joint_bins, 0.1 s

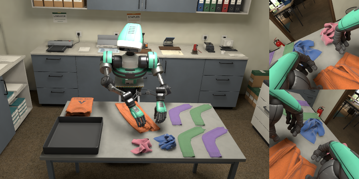R joints 78 -2 -45 40 55 -63 -5, 684 62 69, -10 16 -98, 81 59 1, 41, tips 15 20 124, 21 75 125, 4 77 125, -13 75 122, -28 77 109. L joints 51 19 -21 87 23 -83 31, 654 178 76, 3 -18 -98, -99 -14 0, 40, tips 15 -21 124, 21 -74 125, 4 -77 125, -13 -75 122, -28 -76 109. Torso joints 217. Base. Camera 2068 -86 1012, -90 6 -44, 5 100 3

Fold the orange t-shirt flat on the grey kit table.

128 131 119 127 140 134 126 95 128 130 128 128 128 128 128 129 128 128 128 128 128 127 128 126 127 128 128 125 129 132 95 128 126 128 128 128 128 128 127 128 128 128 128 128 128 128 129 128 128 128
